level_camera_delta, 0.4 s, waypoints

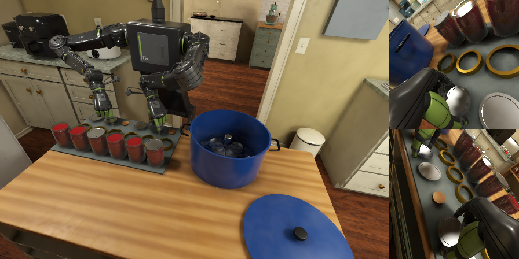R -406 571 818, 1 100 1, 50 0 -87, 43, tips 15 7 125, 15 86 125, 6 43 75, -10 40 66, -21 39 59. L -162 571 762, 1 100 -1, -50 2 87, 42, tips 15 -7 125, 15 -85 125, 6 -44 73, -10 -40 65, -22 -39 59. Base. Camera 596, 3 60 80, 100 -5 0

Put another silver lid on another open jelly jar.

R500484498500500500499t501500500i500497500m500500499r500500500l499500500 L500484499500500500497t500498500i500501500m500500499r500500499l500499498 B500500500
